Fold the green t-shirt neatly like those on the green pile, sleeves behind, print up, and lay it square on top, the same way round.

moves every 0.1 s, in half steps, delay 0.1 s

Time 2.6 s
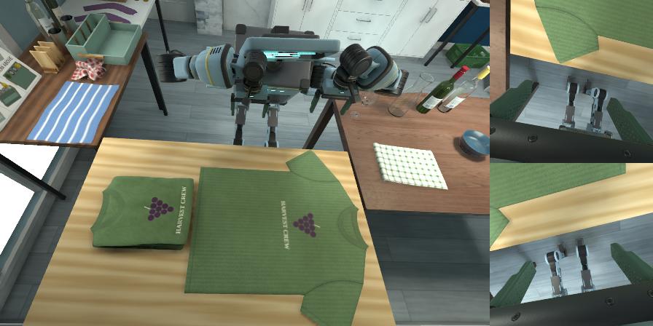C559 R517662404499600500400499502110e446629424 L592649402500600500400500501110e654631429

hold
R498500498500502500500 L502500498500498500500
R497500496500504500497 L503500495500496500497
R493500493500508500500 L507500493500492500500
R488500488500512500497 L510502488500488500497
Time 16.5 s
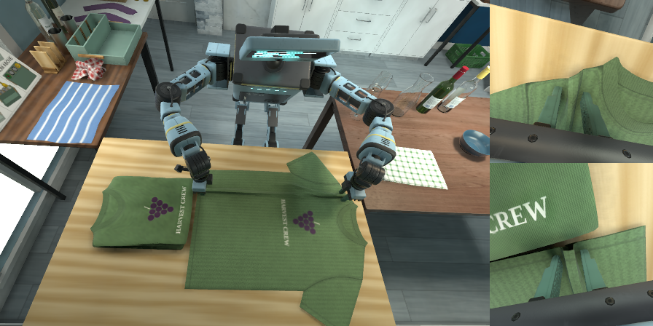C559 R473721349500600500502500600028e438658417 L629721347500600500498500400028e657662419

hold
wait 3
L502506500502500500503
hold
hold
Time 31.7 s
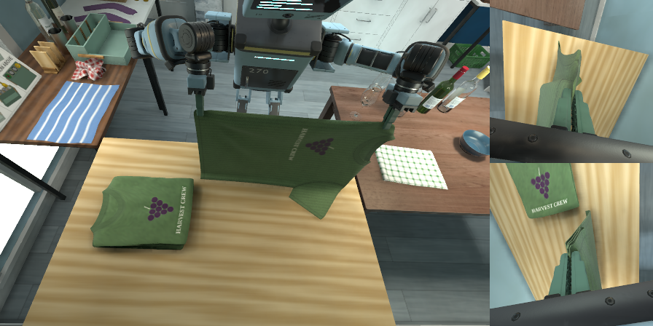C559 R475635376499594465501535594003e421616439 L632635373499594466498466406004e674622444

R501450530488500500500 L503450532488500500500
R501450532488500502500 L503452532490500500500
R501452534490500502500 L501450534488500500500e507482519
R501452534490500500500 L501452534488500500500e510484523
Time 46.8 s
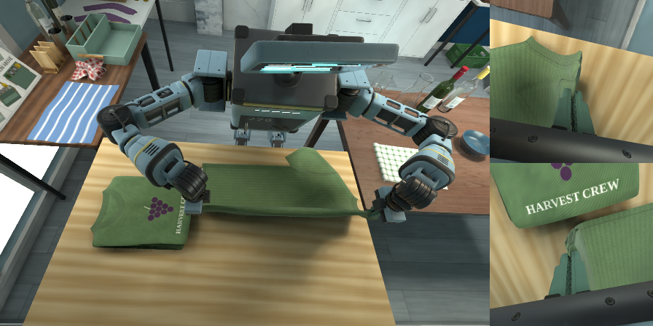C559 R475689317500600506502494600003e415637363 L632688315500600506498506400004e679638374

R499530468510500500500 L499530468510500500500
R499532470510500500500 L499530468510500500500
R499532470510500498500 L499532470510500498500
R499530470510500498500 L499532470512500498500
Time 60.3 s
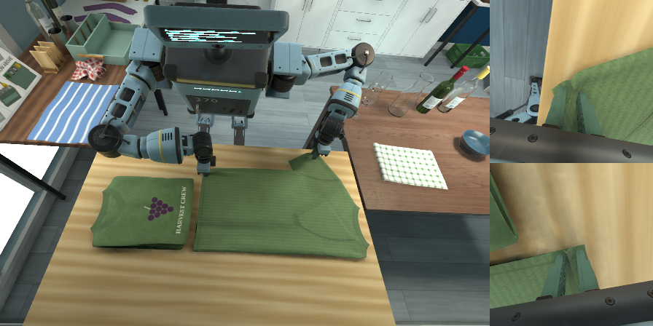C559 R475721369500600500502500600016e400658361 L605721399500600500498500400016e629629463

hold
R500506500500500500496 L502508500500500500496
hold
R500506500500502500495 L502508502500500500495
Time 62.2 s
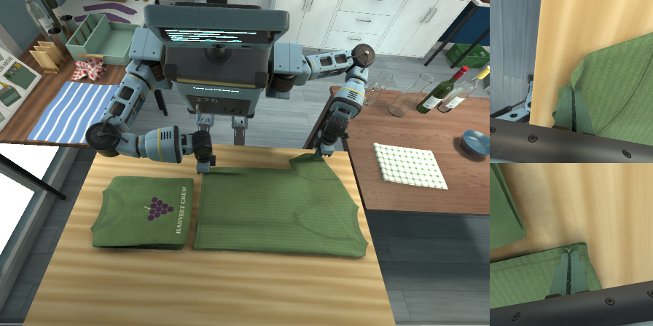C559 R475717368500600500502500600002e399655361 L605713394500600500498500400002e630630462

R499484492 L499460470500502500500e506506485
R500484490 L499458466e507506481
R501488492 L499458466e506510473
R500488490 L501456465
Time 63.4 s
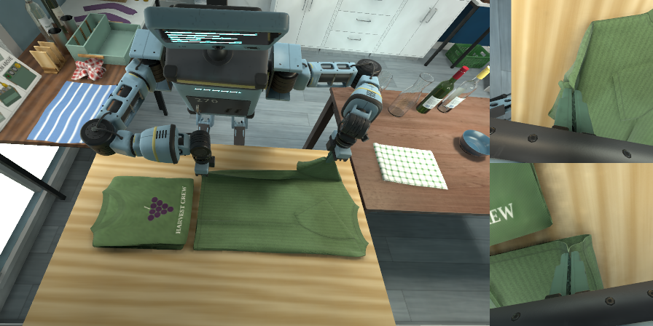C559 R475709361500600501502499600002e399650360 L605687371500600500498500400002e633634444

R500490484506500501500 L499468454
R500492484506500501500 L499470452
R500494484506500499500 L499472452
R500494484506500499500 L498478450
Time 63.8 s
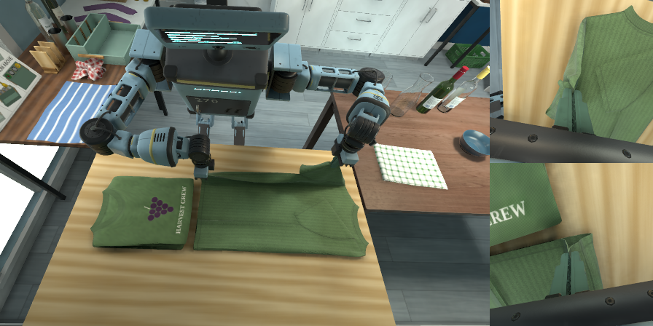C559 R475707358500600505502495600002e399649359 L604680360500600500498500400002e634635433

R500496484506500499500 L501486451502502500500
R500498484506500499500 L501496451
R500502486510500500500 L498506450504500499500e492502449
R500504488510500500500 L498516450506500499500e488502445
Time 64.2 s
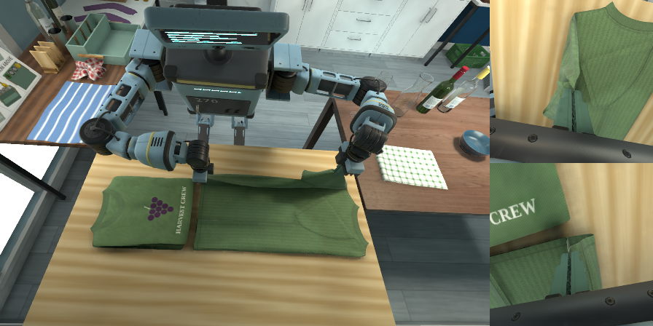C559 R475707354501599510502490599002e399649359 L604678350500600501498501400002e633637421

R500508488510500500500 L498524450506500499500e486506448
R500510488510500498500 L499532452506500499500e484510450
R500508488510500498500 L501534451504500499500e485506456
R500508488512500500500 L499534454504500499500e483506456
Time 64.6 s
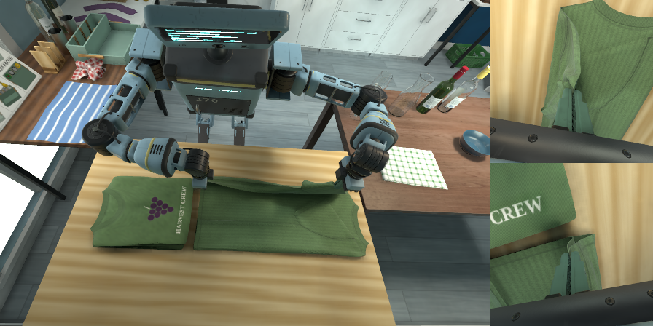C559 R475708351501598518502482598002e400650359 L604683339500600506498506400002e629638409

R498510490512500500500 L499534456506500499500e481510454
R498508490510500500500 L500534458506500499500e479512455
R501510492510500500500 L498536460506500499500
R501510492508500499500 L498538462508500499500
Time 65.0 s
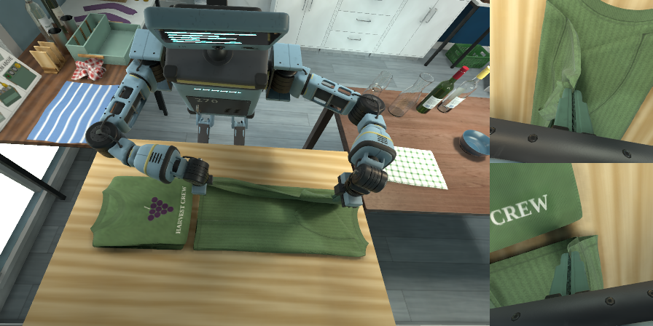C559 R475710349500596527502473596002e402652359 L604691329500599511498511401002e625640399

R501512492508500499500 L499544464508500499500
R499512492510500500500 L499544464508500499500
R499512492510500500500 L501544465508500499500
R501512492510500498500 L501542465508500499500
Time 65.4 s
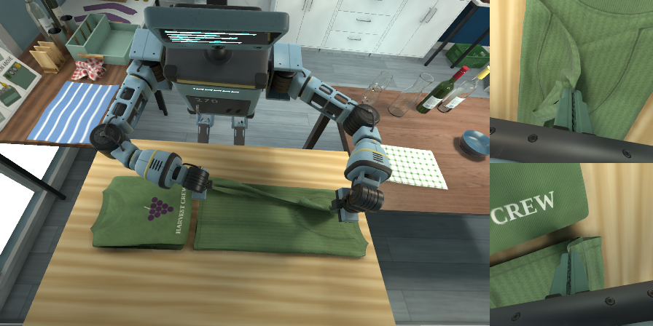C559 R475712348501595533502467595002e404654359 L603699322501599517498517401002e619643389

R501512494508500499500 L499540468506500501500
R499510494506500501500 L497538470504500501500
R499510494506500501500 L500534474504500499500
R499508496 L501528478504500497500
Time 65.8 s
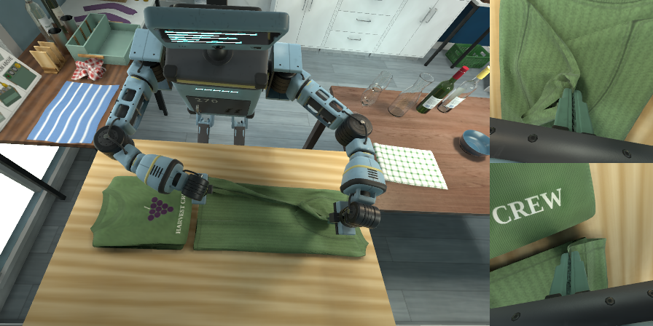C559 R475715346501592539502461592002e406656359 L603709315500597522498522403002e612647380

R500508498504500499500 L499524480504500499500
R502506498 L500520484
R502506498502500500500 L500518488502500500500
R500504498502500500500 L500514490
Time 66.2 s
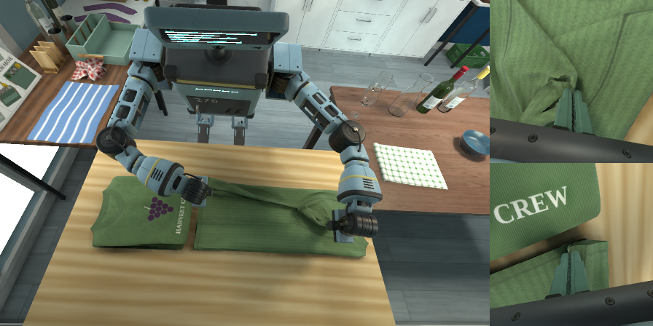C559 R475717345501591541502459591002e407657359 L603714311500597525498525403002e605650374

L499508492
R500502498 L499504496
L500502498502502500500
R500500500
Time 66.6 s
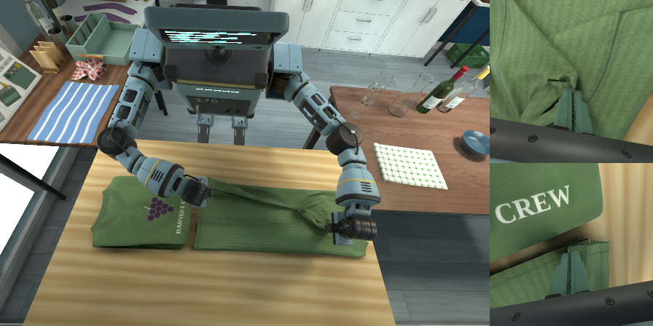C559 R475717345501591542502458591002e408658359 L603716310501597525498525403002e603651372

L500500500500500500500
hold
hold
hold
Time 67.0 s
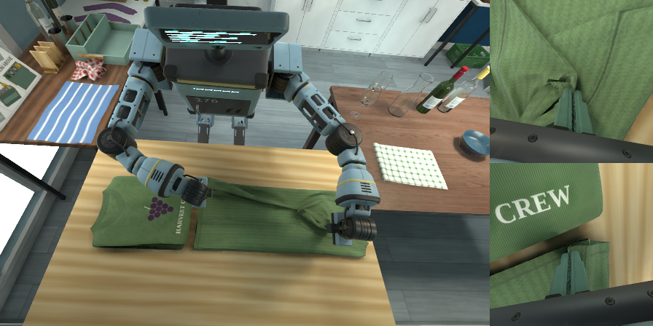C559 R475717345501591542502458591002e408658359 L603716310501597526498526403002e602651372

R500498498 L500498498
R499496496
R500494490 L500496498
R500492486 L499496496
R500490484 L501496494
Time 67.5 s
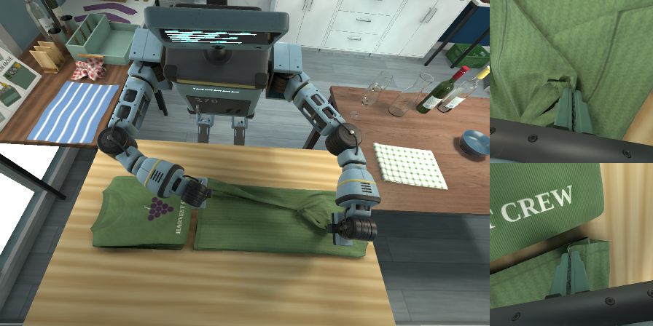C559 R475716343501591542502458591002e408657359 L603716309501597526498526403002e602650371

R499490482 L499496494
R499492482 L499496496
R499494482 L499498496
R499496482 L501500494
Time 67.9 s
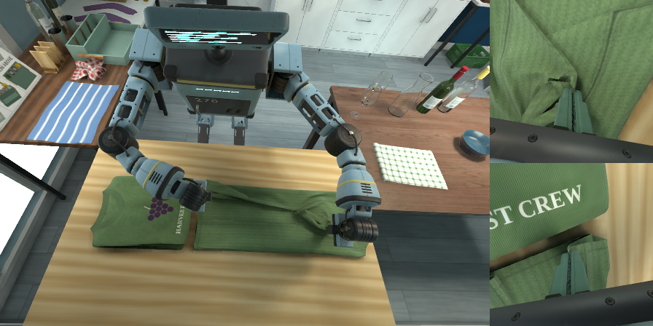C559 R475714340501591542502458591002e410656358 L603715308501597526498526403002e601650370

R499500482 L499500494
R497502480 L499500494
R497504480 L499502494
R499504482 L499502494
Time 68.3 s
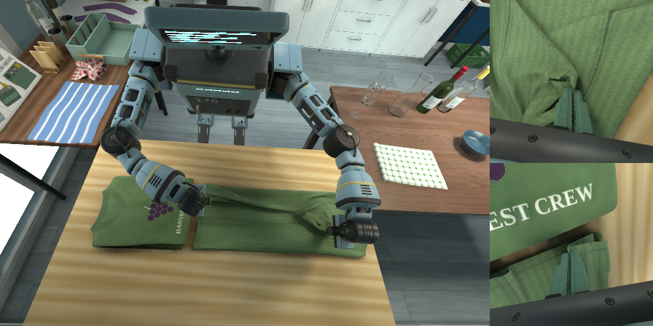C559 R474714335501591542502458591002e412655357 L603715307501597526498526403002e599650369

R499508482 L501504496
R499510482 L501504496
R500510484 L501506496
R500506490 L499504496
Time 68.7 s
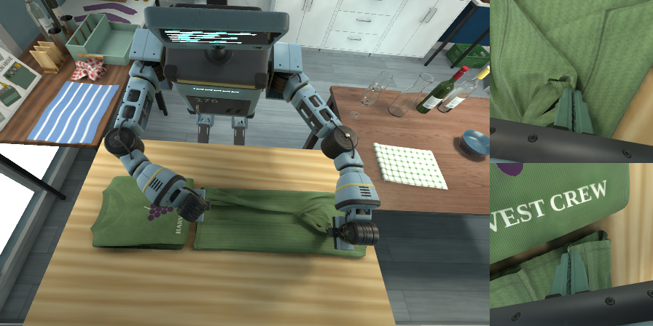C559 R474716331501591542502458591002e415656357 L603716306500597526498526403002e597650368

R499504494
hold
L500500500
R500500500
hold
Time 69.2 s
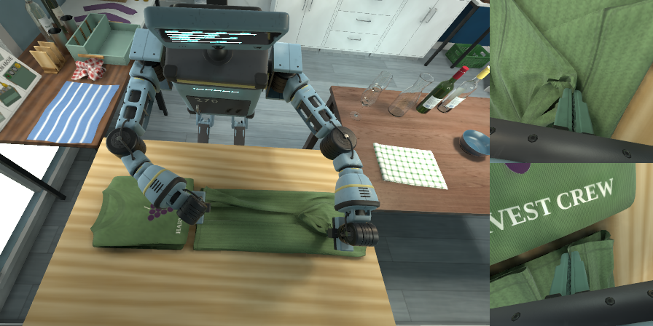C559 R474717330501591542502458591002e416656357 L603716305501597526498526403002e596651367

R500500500500500500511 L500500500500500500511
L500500500498500500500
R500498498496500501513 L500500498496500501512
R500498498492500501500 L500500498494500501500
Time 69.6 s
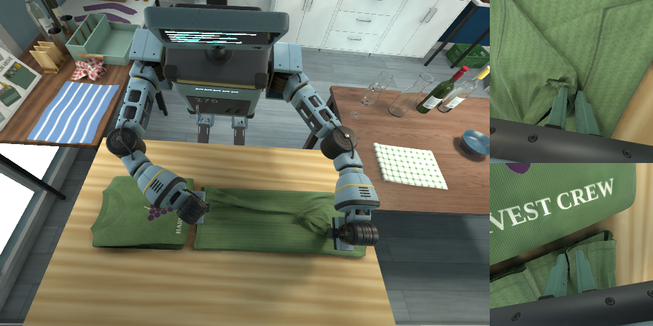C559 R474717330501591542502458591020e416656357 L603716305501597525498525403020e596651367

R500498498488500500500 L500500498492500499500
R499500496480500499500 L502500498486500500500
R501502492474500500500e472482502 L499500492480500501500
R500502488472500500500 L500500486476498502500
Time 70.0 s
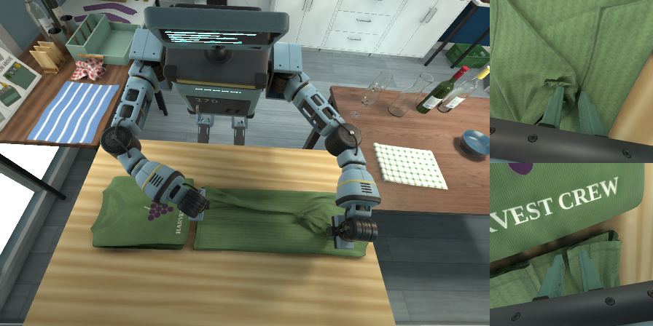C559 R474717329501595530502470595022e412655357 L603716304501599516498516401022e601650371

R499502482470500501503 L499500480472498500500
R499504478468500501500 L499502478472500500500
R500502476468500501500 L498498474472500502500
R500500474468500501500 L500498472474500502500
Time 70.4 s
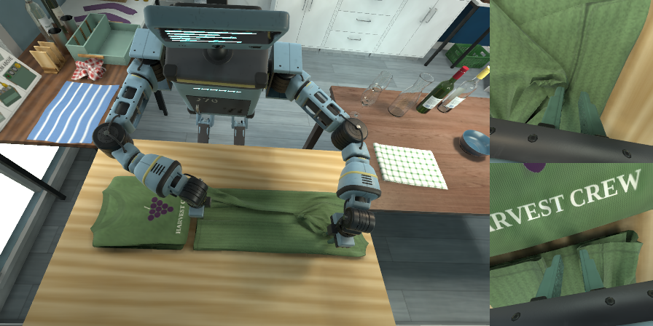C559 R474717325500600507502493600025e408651358 L603716300500600496498496400022e609650378

R500498476470500501500 L500498474478500501500
R499492478474502500500 L500492476484500500500
R499482480480502501500 L501484478488500500504
R498470486490500502500 L499472482
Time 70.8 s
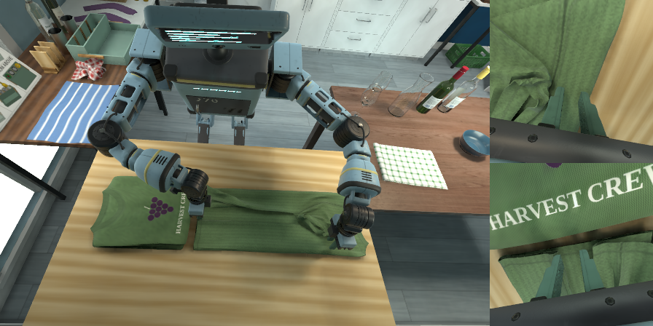C559 R474716320500599485502515599025e405649358 L603715294500598481498481402022e612651381

R499460492498498500505 L500464490498500500507
R500450500504500499500 L500454500
R502444512508500499508 L500448510500500500505
R502440524510500500500 L499444522502500500500
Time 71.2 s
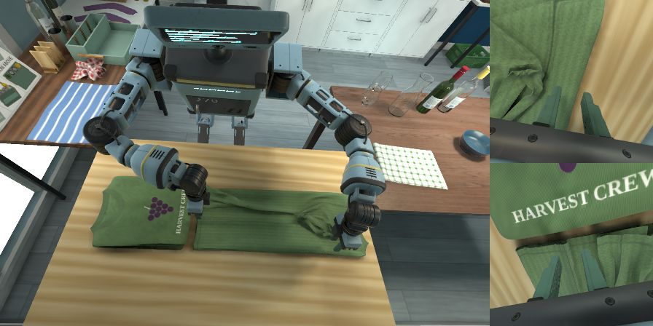C559 R474707319500599485502515599035e404645358 L603706293500598479498479402035e612648380

R499444533514500500505 L501444530506500499505
R499448535514500500500 L501448534508500499500
R501456532514500500500 L501456532508500501500
R502468524512500500500 L502470524508500501500
